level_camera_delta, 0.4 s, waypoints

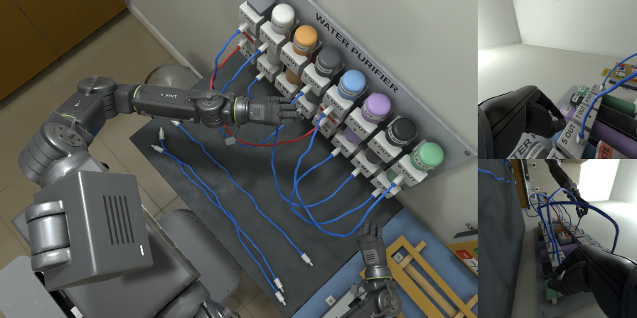R 349 1166 125, 33 55 77, -53 -57 63, 0, tips 13 32 105, 14 47 106, 5 36 62, -8 34 55, -18 33 50. L 138 941 351, 91 38 15, -41 82 40, 0, tips 13 -34 103, 14 -43 104, 5 -37 60, -8 -34 54, -18 -33 48. Base. Camera 1286, 0 97 26, 100 0 0

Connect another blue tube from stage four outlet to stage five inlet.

R500504493500501501501i500500500m500500500r500500500l500500500 L493500494500498501500t500503501i499496501m500499502r500500502l500500501
